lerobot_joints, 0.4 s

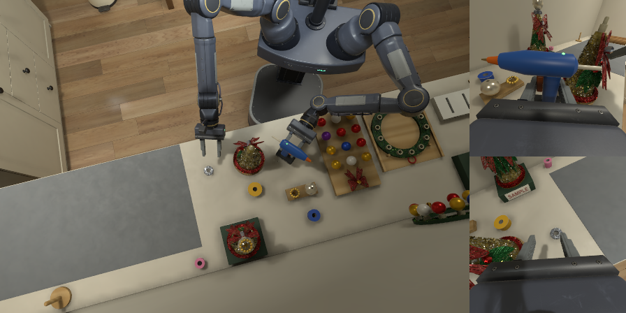R joints 34 43 18 94 134 0 8, 632 -340 932, 71 13 -69, 9 -99 -9, 51. L joints 23 83 45 110 -11 -60 111, 573 -42 934, 88 -43 -21, -44 -90 -2, 41. Torso joints 568. Base. Camera 885 -197 2039, -23 -4 -97, -17 99 0
{"right_j1.pos": 34.5, "right_j2.pos": 43.3, "right_j3.pos": 17.7, "right_j4.pos": 93.6, "right_j5.pos": 134.0, "right_j6.pos": 0.3, "right_j7.pos": 8.1, "right_grip.pos": 46, "left_j1.pos": 22.8, "left_j2.pos": 82.9, "left_j3.pos": 44.5, "left_j4.pos": 110.1, "left_j5.pos": -10.8, "left_j6.pos": -60.4, "left_j7.pos": 111.0, "left_grip.pos": 37, "t1.pos": 568.1, "forward.pos": 0.0, "left.pos": 0.0, "turn_left.pos": 0.0}

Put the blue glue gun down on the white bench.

{"right_j1.pos": 29.5, "right_j2.pos": 47.9, "right_j3.pos": 17.3, "right_j4.pos": 81.5, "right_j5.pos": 133.8, "right_j6.pos": -18.3, "right_j7.pos": 7.1, "right_grip.pos": 46, "left_j1.pos": 24.4, "left_j2.pos": 88.2, "left_j3.pos": 42.0, "left_j4.pos": 106.7, "left_j5.pos": -17.4, "left_j6.pos": -60.9, "left_j7.pos": 113.0, "left_grip.pos": 35, "t1.pos": 568.3, "forward.pos": 0.0, "left.pos": 0.0, "turn_left.pos": 0.0}
